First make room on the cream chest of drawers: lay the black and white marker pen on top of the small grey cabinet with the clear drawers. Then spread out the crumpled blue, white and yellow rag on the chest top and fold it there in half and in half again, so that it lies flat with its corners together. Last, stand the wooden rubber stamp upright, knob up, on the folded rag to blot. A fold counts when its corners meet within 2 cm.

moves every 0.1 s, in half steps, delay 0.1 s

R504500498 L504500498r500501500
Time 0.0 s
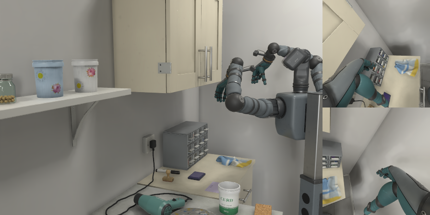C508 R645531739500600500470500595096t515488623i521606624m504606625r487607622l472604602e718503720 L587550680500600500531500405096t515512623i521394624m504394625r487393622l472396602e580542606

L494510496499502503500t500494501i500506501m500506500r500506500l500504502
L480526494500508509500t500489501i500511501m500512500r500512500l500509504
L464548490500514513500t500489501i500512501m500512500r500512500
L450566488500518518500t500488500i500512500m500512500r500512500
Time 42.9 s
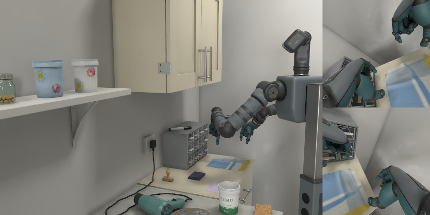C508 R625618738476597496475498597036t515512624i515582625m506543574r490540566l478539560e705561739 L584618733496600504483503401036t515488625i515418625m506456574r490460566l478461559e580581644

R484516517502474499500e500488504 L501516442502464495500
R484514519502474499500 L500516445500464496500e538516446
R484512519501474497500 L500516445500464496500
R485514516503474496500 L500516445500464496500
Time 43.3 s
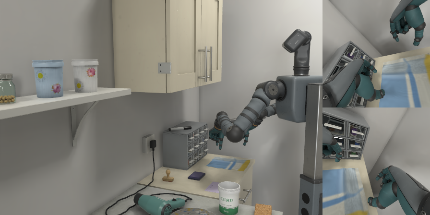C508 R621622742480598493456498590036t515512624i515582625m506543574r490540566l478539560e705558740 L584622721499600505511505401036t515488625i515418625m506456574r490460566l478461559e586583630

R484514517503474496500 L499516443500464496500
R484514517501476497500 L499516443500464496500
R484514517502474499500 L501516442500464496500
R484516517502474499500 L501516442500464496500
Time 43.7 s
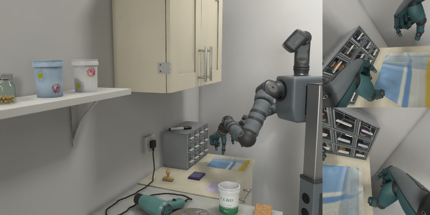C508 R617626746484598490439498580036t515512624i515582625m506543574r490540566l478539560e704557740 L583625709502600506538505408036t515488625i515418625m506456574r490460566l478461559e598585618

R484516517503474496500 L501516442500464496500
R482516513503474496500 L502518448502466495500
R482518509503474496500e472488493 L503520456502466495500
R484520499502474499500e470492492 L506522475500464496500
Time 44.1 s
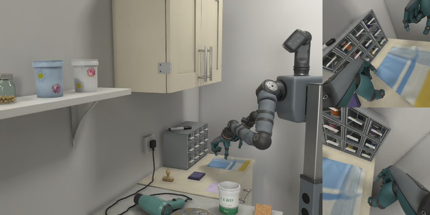C508 R613630750489599489425499566036t515512624i515582625m506543574r490540566l478539560e700555740 L582629697504600508562504421036t515488625i515418625m506456574r490460566l478461559e612586609

R486524489502474499500 L511526495500464496500
R487524482504474498500 L514528511500466496500
R488526475503476496500e479520484 L514528520500466496500e534530543
R491522473501480497500e486526485 L513522523501472497500e515522535
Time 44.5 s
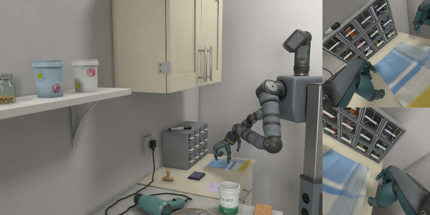C508 R609635747493599489413499549036t515512624i515582625m506543574r490540566l478539560e693555738 L584635697506599509581501441036t515488625i515418625m506456574r490460566l478461559e626592613

R494516478502484499500e490520489 L510516517501480497500e506516526
R498508487e494512492 L508510507502488499500e503510516
R502502495
R504500498500500500500 L504500498500500500500
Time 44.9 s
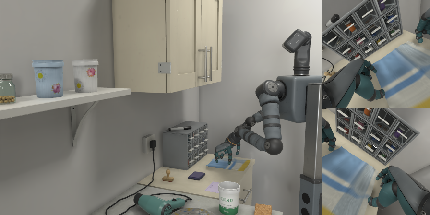C508 R607638744495599489409500541036t515512624i515582625m506543574r490540566l478539560e691559735 L586638700506599511588500452036t515488625i515418625m506456574r490460566l478461559e628595619

L502498499
hold
hold
hold
R503498496
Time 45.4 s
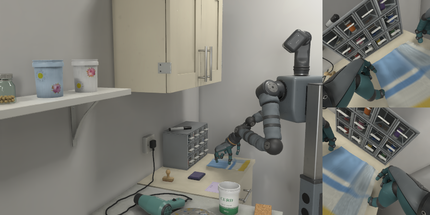C508 R607638744495599489409500541036t515512624i515582625m506543574r490540566l478539560e691559735 L586638700506599511588500452036t515488625i515418625m506456574r490460566l478461559e628595619

hold
R503498496
hold
R504498498
hold
R504502498t500505500i500496500 L502502499t500496500i500503500
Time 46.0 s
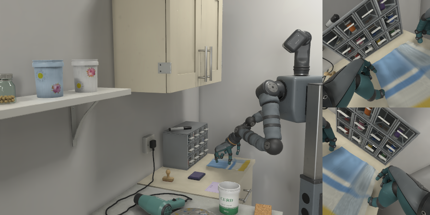C508 R607638744495599489409500541036t515512624i515582625m506543574r490540566l478539560e691559735 L586638700506599511588500452036t515488625i515418625m506456574r490460566l478461559e628595619

R504516500t500506500i500495500e500518491 L501518497498498501500t500494500i500505500e488498499
R504530500i500495500e500534482 L501532497i500505500e478496495
R504534498t500504500i500495500e499538480 L501532497t500495500i500505500e480496494
R504528498t500504500i500496500e498532481 L501524497t500496500i500505500e485496496
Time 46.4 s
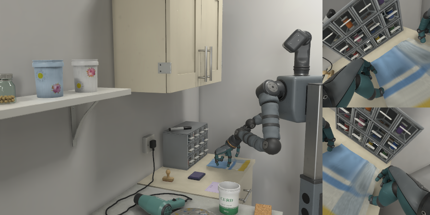C508 R608643744495599489409500541028t515517624i515577625m506543574r490540566l478539560e691563734 L586643700506599510588500453029t515483625i515423625m506456574r490460566l478461559e626594618

R503514496i500496500e500522487 L504512498t500496500i500505500e485498496
Rt500504500i500496500e501514493 L504504498t500496500i500505500e484498499
Rt501504500i500496500 L503504501t500496500i500505500e491500500
Rt501504500i500496500e502510495 Lt500495500i500505500
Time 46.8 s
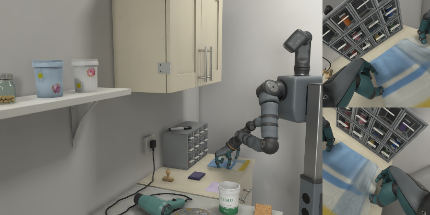C508 R608645744495599489409500541023t514520624i515573625m506543574r490540566l478539560e691567731 L586645700505599511588500453023t515480625i515428625m506456574r490460566l478461559e623594617

R501504497t501505500i500496500 Lt500495500i500505500
Rt500505500i500496500e504512494 Lt500494500i500505500
R503504496t500505500i500496500 L504504498t500494500i500506500
R503504496t500505500i500496500e504512494 L504504500t500494500i500506500
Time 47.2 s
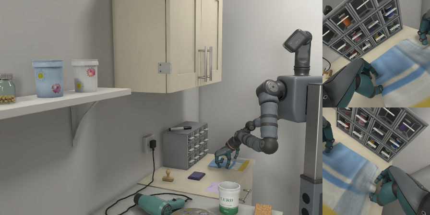C508 R608645744495599489409500541017t515524625i515568625m506543574r490540566l478539560e692569730 L586645700506599510588500453016t515475625i515433626m506456574r490460566l478461559e622594617

Rt500505500i500496500e504514494 Lt500494500i500506500
R503504496t500505500i500496500 Lt500494500i500506500
Rt500505500i500496500 Lt500494500i501506500
Rt499505500i500496500e503512492 L503506501t500493500i501506500
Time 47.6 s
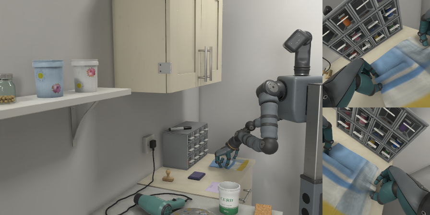C508 R607645743495599489409500541010t515528625i515564625m506543574r490540566l478539560e692571729 L586645700506599510588500453006t515469625i515440626m506456574r490460566l478461559e622594618

R503504496t499505500i500496500 Lt500493500i501506500
Rt499505500i500496500 Lt500493499i501506499
Rt500506499i501495500 L504506498t500493499i501506499
Rt500506499i501495500 Lt500492499i501506498
